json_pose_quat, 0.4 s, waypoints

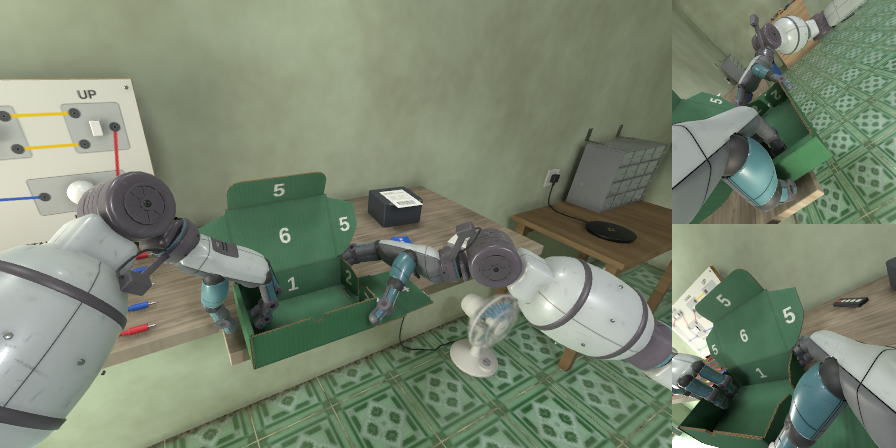R 878 -92 861, 0 89 -46, 100 0 0, 119, tips 17 -19 148, 30 142 144, 7 136 152. L 888 109 856, 9 -1 -100, 1 100 -1, 25, tips 21 -35 153, 30 -80 154, 6 -80 154. Base. Camera 454 161 1250, 79 -40 -46, -44 -90 2
{"right": {"position": [0.878, -0.092, 0.861], "rotation": [0.368, -0.605, -0.604, -0.366], "gripper": 0.119, "thumb": [0.017, -0.019, 0.148], "index": [0.030, 0.142, 0.144], "middle": [0.007, 0.136, 0.152]}, "left": {"position": [0.888, 0.109, 0.856], "rotation": [0.044, 0.005, 0.999, -0.004], "gripper": 0.025, "thumb": [0.021, -0.035, 0.153], "index": [0.030, -0.080, 0.154], "middle": [0.006, -0.080, 0.154]}, "base": [0.000, 0.000, 0.000]}

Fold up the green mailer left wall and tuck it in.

{"right": {"position": [0.878, -0.091, 0.861], "thumb": [0.017, -0.014, 0.149], "index": [0.029, 0.143, 0.144], "middle": [0.007, 0.131, 0.153]}, "left": {"position": [0.888, 0.115, 0.933], "rotation": [0.035, 0.000, 0.999, 0.004], "gripper": 0.024}}
